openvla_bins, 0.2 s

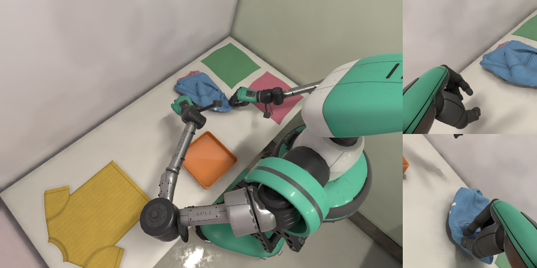R 154 -146 1172, -48 27 84, -84 -41 -35, 0, tips 15 35 124, 17 50 125, 6 45 63, -10 43 56, -22 42 51. L -59 -96 993, 0 26 97, 47 85 -23, 14, tips 15 -27 124, 15 -68 125, 7 -43 74, -10 -40 66, -21 -39 60. Base. Camera 992, 10 -46 -88

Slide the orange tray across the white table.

128 128 128 128 128 128 0 128 128 128 128 128 128 128 128 128 128 128 128 128 128 128 133 150 126 124 120 119 43 128 128 128 128 128 128 128 128 128 128 128 128 128 128 128 128 128 128
